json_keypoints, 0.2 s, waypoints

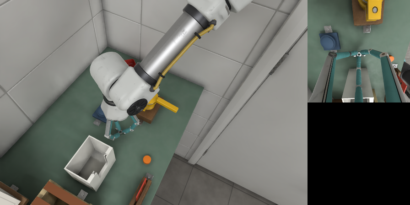R 310 -496 33, 0 0 -100, -58 82 0, 11, tips 0 -10 199, 11 6 199, -11 6 199. Base. Camera 220 -203 674, -1 -55 -83, -99 -9 8
{"arm": {"points": [310.0, -495.4, 153.2, 318.8, -508.5, 33.3, 301.0, -483.4, 33.2], "thumb": [0.0, -10.0, 199.1], "index": [10.6, 6.2, 199.3], "middle": [-11.2, 6.3, 199.2]}, "base": [0.0, 0.0, 0.000]}

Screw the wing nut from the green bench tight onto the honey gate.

{"arm": {"points": [309.2, -496.7, 173.8, 313.6, -506.0, 53.8, 304.3, -488.3, 53.8], "thumb": [0.0, -2.7, 197.0], "index": [-0.3, 0.0, 194.8], "middle": [-0.6, 0.2, 195.4]}, "base": [-0.1, -0.1, 0.000]}
